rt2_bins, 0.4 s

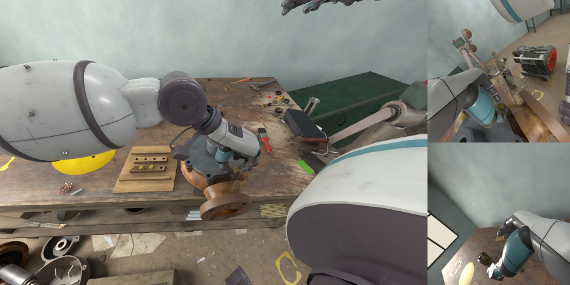R 547 -679 507, 31 87 -38, 94 -34 -2, 84, tips 21 6 153, 30 110 155, 6 110 155. L 336 -238 200, -1 -4 -100, 59 80 -4, 14, tips 21 -34 153, 23 -81 155, 9 -56 81. Base. Head -38 48. Camera 202 -49 557, 52 -42 -74, -62 -78 0

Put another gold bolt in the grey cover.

0 128 128 128 128 128 128 76 128 128 128 128 128 128 128 128 128 128 128 137 128 128 128 227 129 128 128 128 128 128 128 129 135 128 128 128 128 128
